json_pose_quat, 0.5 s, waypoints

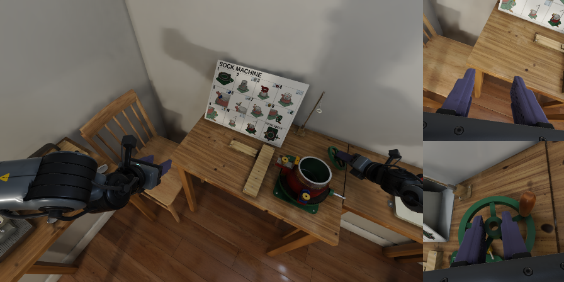R 690 -492 79, 79 21 -57, -16 -84 -52, 24. L 494 196 238, 73 -13 -67, -18 -98 0, 50. Base. Camera 234 8 715, 60 6 -80, 11 -99 0
{"right": {"position": [0.690, -0.492, 0.079], "rotation": [0.212, -0.866, 0.191, -0.411], "gripper": 0.024}, "left": {"position": [0.494, 0.196, 0.238], "rotation": [0.036, 0.910, -0.080, 0.404], "gripper": 0.050}, "base": [0.000, 0.000, 0.000]}

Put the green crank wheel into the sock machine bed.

{"right": {"position": [0.560, -0.507, 0.092], "rotation": [0.392, -0.758, 0.369, -0.370], "gripper": 0.000}, "left": {"rotation": [0.035, 0.911, -0.080, 0.404]}}
